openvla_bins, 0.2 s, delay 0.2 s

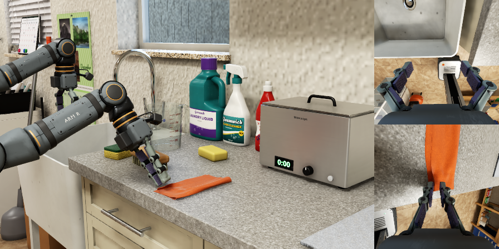R -65 127 1067, 53 85 -2, 57 -37 -74, 15. L -408 -31 1508, 1 98 21, 64 15 -75, 106. Camera 1287, -1 -98 -21

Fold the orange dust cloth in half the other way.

128 124 127 128 128 128 62 128 128 128 128 128 128 255
